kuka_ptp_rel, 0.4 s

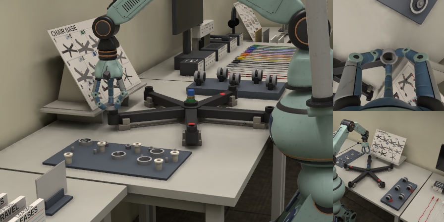R joints -10 46 76 -1 51 18, 581 103 103, 0 0 -100, 99 -13 0, 36, tips 0 -25 146, 23 13 146, -23 14 146. Torso joints 285. Base. Camera -206 1663 582, 34 -90 -28, -94 -35 -2

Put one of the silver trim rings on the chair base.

PTP_REL {A1 8.81, A2 -0.81, A3 0.42, A4 1.69, A5 0.26, A6 -11.61}
GRIP(21.2)
